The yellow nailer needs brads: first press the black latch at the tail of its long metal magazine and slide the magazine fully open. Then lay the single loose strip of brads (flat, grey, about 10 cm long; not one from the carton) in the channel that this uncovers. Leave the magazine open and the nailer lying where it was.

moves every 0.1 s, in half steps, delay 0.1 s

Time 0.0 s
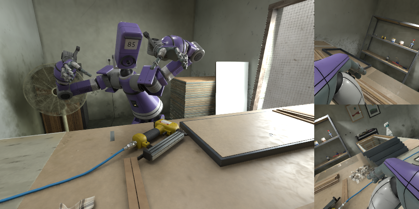C517 R403518436580554472470496405096t515488623i521606624m504606625r487607622e337553504 L508503389479555419409520537096t515512623i521394624m504394625r487393622e554488482

hold
Lm500502500
Li498500500m500519499r500511501
Li496500500m500544485r500542494
Li495500500m502556462r502564467
L500500500m502542456r503552448
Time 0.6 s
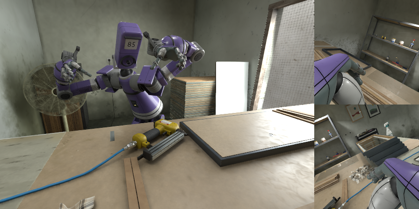C517 R403518436580554472470496405096t515488623i521606624m504606625r487607622e337553504 L508503389479555419409520537086t515512623i518395624m504427618r487421620e554488482

Li498500500m502519468r503525455
Lr501503475
Lm500501494r500500492
Lm500500495r500500496
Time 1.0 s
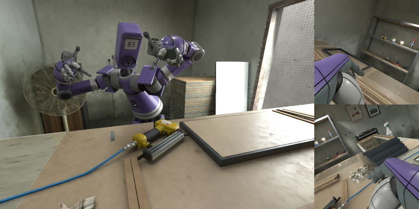C517 R403518436580554472470496405096t515488623i521606624m504606625r487607622e337553504 L508503389479555419409520537071t515512623i516395624m506457579r490460569e554488482

L499498499r500500498
L494496492497504497500
L485490481495512493500e498498493
L474482469492518491500e494494489
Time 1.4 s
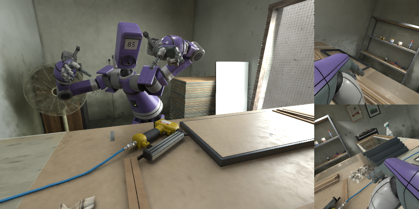C517 R403518436580554472470496405096t515488623i521606624m504606625r487607622e337553504 L507502388478555419410522538072t515512623i516395624m506457574r490460566e554488481

L464474459489524485500e493492483
L452470452485532478500e492492476
L442468448482538473500e491492474
L432468444480546466500e488494468
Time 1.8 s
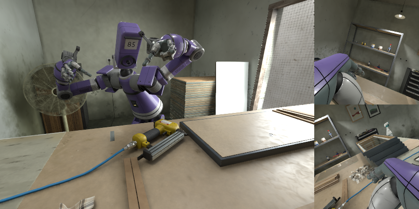C517 R403518436580554472470496405096t515488623i521606624m504606625r487607622e337553504 L498496379469551420424537553072t515512623i516395624m506457574r490460566e553486477

L425472446478550459500e490496464
L419482449476552452500e488496460
L415496454474554445500e486496455
L414514461475558438500e485500454
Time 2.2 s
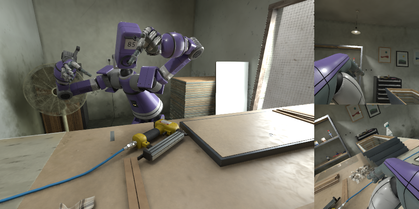C517 R404518436580554472470496405096t515488623i521606624m504606625r487607622e337553504 L481491367458552426463565566072t515512623i516395624m506457574r490460566e549484470

L418536469476560430500e485504451
L429560477478560426500e486508450
L442582483479560422500e487512448
L463602491482558422500e487514451
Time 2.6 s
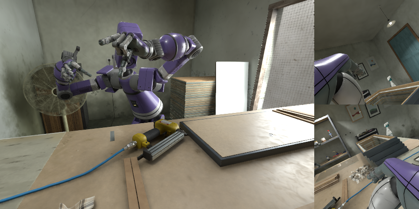C517 R403518436580554472470496405096t515488623i521606624m504606625r487607622e337553504 L464501361458564435531577556072t515512623i516395624m506457574r490460566e545483460

L483616495487556421500
L503626500492554423500
L521632503496554424500
L540626506500550428500
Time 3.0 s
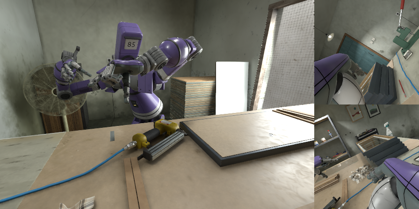C517 R403518436580554472470496405096t515488623i521606624m504606625r487607622e337553504 L462527361475579443586545525072t515512623i516394624m506457574r490460566e542485450

L553616507503544433500e487514467
L560598508504538442500e491516471
L563584508506532449500e490512475
L556566510509526457500e489508479
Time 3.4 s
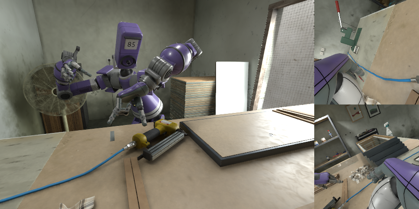C517 R403518436580554472470496405096t515488623i521606624m504606625r487607622e337553504 L475551363497586449600500495072t515512623i516394624m506457574r490460566e539489442

L547552507508522464500e489506482
L536534505506514476500e492504488
L521520503505508486500
hold
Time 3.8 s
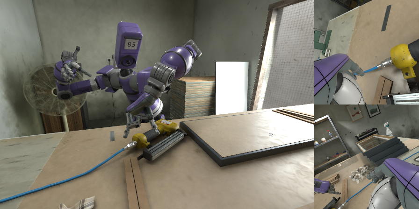C517 R403518436580554472470496405096t515488623i521606624m504606625r487607622e337553504 L485561364511588453596478480072t515512623i516394624m506457574r490460566e538491439

hold
L500500500
hold
L500502500t500498501i500502501
L503516497t500493501i500507501
L505534491t500488501i500511501
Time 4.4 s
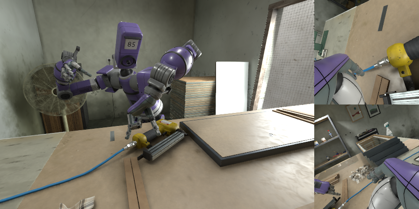C517 R403518436580554472470496405096t515488623i521606624m504606625r487607622e337553504 L485562364511588454595477479071t515512623i516395624m506457574r490460566e538491438

L508546485t500486501i500512501
L509552484i500513500
L508546485i499511500
L506538487499500499500t500497498i500505500
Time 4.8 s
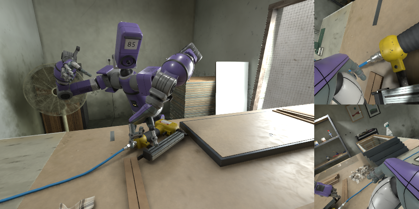C517 R403518436580554472470496405096t515488623i521606624m504606625r487607622e337553504 L487571362511588454595477479049t515497626i516409625m506457574r490460566e538495435

L505530488t500493499i500503500
L504522490t500492500i501511500m500500499r500500499
L501512493t500499500i500502500m501500500r500500501
Lt500497500i500502500m500500501r500500501
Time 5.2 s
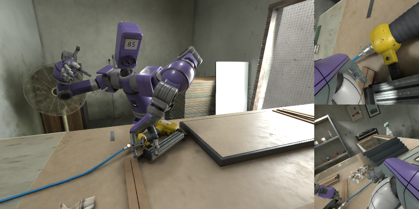C517 R403518436580554472470496405096t515488623i521606624m504606625r487607622e337553504 L488578359512588454595476479038t515491624i515418625m506457574r490460566e537499432

L500500500t499500500i499495500m500500501
Lt500499500
Lt500499500i500502500r500500499
Lt500495500i500505500
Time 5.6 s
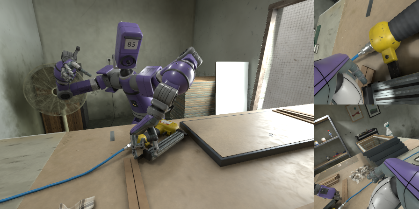C517 R403518436580554472470496405096t515488623i521606624m504606625r487607622e337553504 L488578359512588454595476479037t515489624i515418625m506457575r490460567e537499431

Lt500495500
Lt500495500i500505500
Lt500496500i500505500
Lt500501500i500505500
Lt500498500
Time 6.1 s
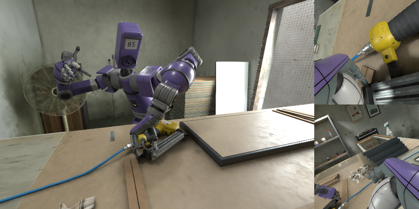C517 R403518436580554472470496405096t515488623i521606624m504606625r487607622e337553504 L488578359512588454595476479029t515485625i515424626m506457575r490460566e537499431

Lt501488498i501512498m500500498r500500498
Lt502478496i503521495m500500497r500500497
Lt502476495i503524494m500500497
Lt504476494i503524493m500500497r500500497
Lt504476494i502523493m500500497r500500497
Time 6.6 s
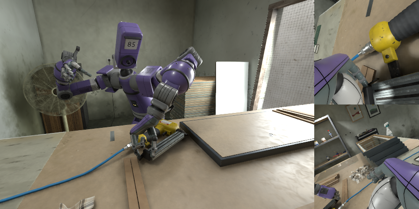C517 R403518436580554472470496405096t515488623i521606624m504606625r487607622e337553504 L488578359512588453595476479021t513480624i516430625m506457572r490460563e537499431

Lm500500497
Lt505477494m500500497r500500497
Lm500500497
hold
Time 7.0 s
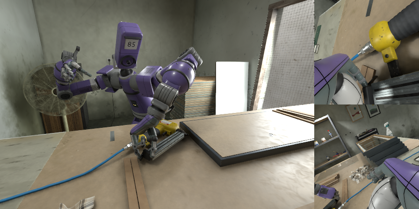C517 R404518436580554472470496405096t515488623i521606624m504606625r487607622e337553504 L488578358512588453595476479020t513478624i515431625m506457568r490460560e537499431

L496500499m500500497r500499498
L490500493
L480498480
L468498466m500499498r500499499
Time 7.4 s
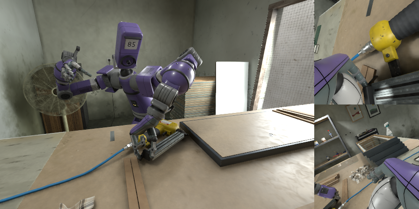C517 R404518436580554472470496405096t515488623i521606624m504606625r487607622e337553504 L487578358511588454595476479020t513478624i515431625m506456565r490459557e537500430

L458500454
L452500446
L450500445t506477494r500499499
L450500445
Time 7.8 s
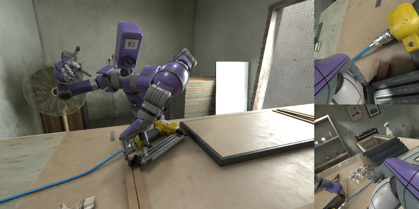C517 R404518436580554472470496405096t515488623i521606624m504606625r487607622e337553504 L480578349511588454595477479020t514478624i515431625m506455563r490458556e527502423

L458500454
L468500463497498500500
L477500474
L483500482
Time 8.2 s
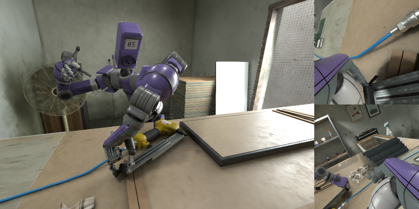C517 R404518436580554472470496405096t515488623i521606624m504606625r487607622e337553504 L471578339511588454595477479020t514478624i515431625m506455563r490457556e516506416

L491500492
hold
hold
hold
Lt503478495i502516496
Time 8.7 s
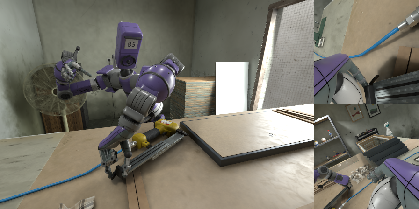C517 R404518436580554472470496405096t515488623i521606624m504606625r487607622e337553504 L469578337511588454595477479020t516479624i515432625m506455563r490457556e513507414

Lt502489500i500504501m500500501r500500501
Lt500509503i499483503m500501505r500501503
Lt500526501i500471501m500499507r500501505
Lt500530498i500471498m500499508r500501505
Lt500523497i501481497m500500506r500501506
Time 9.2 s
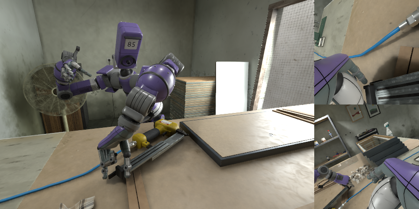C517 R403518436580554472470496405096t515488623i521606624m504606625r487607622e337553504 L468578336511588453595477479046t516494627i515410627m506456568r490458559e513507414

Lt499512497i500489497m500501504r500501505
Lm500501503r500501504
Lt500502499i500497499
hold
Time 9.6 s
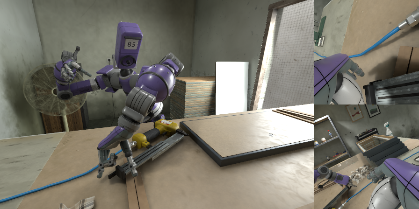C517 R403518436580554472470496405096t515488623i521606624m504606625r487607622e337553504 L468578336512588453595476480071t515512623i515395624m506456574r490460565e513506414

hold
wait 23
L499476504t500490502i500509502
L498452511t500485502i500515502
L490438532503496503500t500484498i500516497
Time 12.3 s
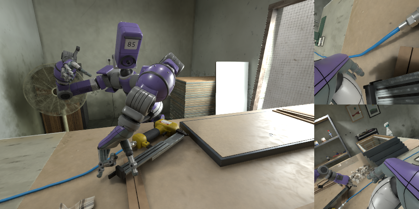C517 R403518436580554472470496405096t515488623i521606624m504606625r487607622e337553504 L468577337512588453595476480069t515510623i515396624m506456575r490460566e513505415

L483440555509490505500t500488493i500511493
L476462575515484508500t500489486i500510485
L471492587519480509500t501490485i501511485
L470508591520478510500t501489489i501511490e524472530
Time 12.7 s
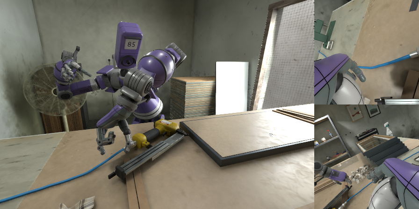C517 R403518436580554472470496405096t515488623i521606624m504606625r487607622e337553504 L465565348512590459597481485040t515491618i515416618m506456575r490460566e517495422

L468512592520478510500t501488494i501510496e526478528
L468512592520478510500t500495498i500502499m500500499e516476527
L468510595520478510500t500499499i500502500e513474528
L470510594520480510500t500499500i500502500e511478526
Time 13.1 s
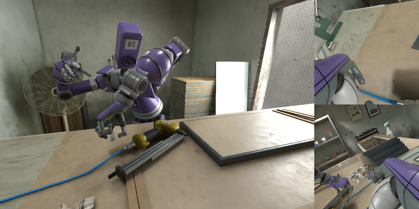C517 R404518436580554472470496405096t515488623i521606624m504606625r487607622e337553504 L458568368510596474599490500021t517478607i517428608m506456574r490460566e521488429

L468510592520480510500e506478524
L470516591520478510500t500497500m500500501e503480521
L468520590518478510500t500497499i500504499m500501500e495480517
L471532589518480510500t501492498i502508497m500500497r500500497e484482512
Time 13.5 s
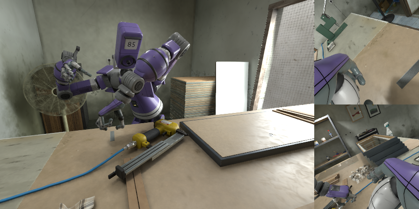C517 R403518436580554472470496405096t515488623i521606624m504606625r487607622e337553504 L451570389506599490599496515019t517477607i517430608m506456574r490460566e522483434

L473542581516484509500t500500499i500501500m499500500r500500501e472486502
L479542562512488505500t500501501i499497501m500500501r500500501e473494492
L485534543507492504500i499495502m500500502e477498490
L493520523
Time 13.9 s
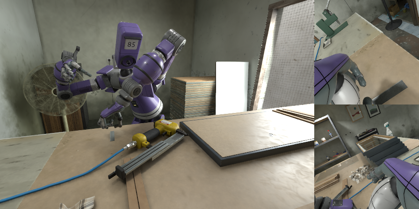C517 R403518436580554472470496405096t515488623i521606624m504606625r487607622e337553504 L445578406500600500596499527014t517474605i517433607m506457573r490460566e517480435

L499508507
hold
hold
L500512500
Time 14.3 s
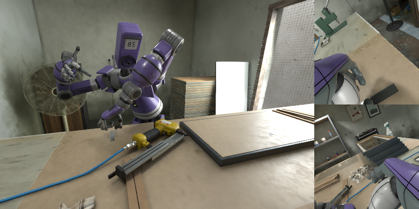C517 R403518436580554472470496405096t515488623i521606624m504606625r487607622e337553504 L444581409499600502596500528017t517475607i517431608m506457574r490460566e515480434

L499526501503500500500
L499532501
L499530501
L499526501
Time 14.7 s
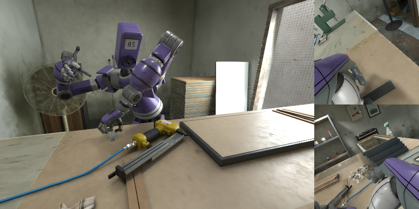C517 R403518436580554472470496405096t515488623i521606624m504606625r487607622e337553504 L444586410499600503596500528017t517475607i517430608m506457574r490460566e514482431

L499518501
L500512500
L500508500
L500504500
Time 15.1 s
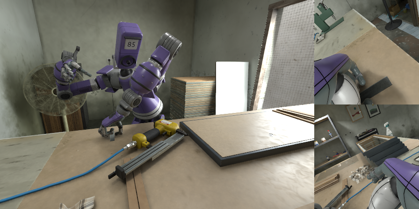C517 R403518436580554472470496405096t515488623i521606624m504606625r487607622e337553504 L443590410499600503596500528017t517475607i517431608m506457574r490460566e512484428

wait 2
Lt501495500i500505501
Li500505500
hold
Li500505500
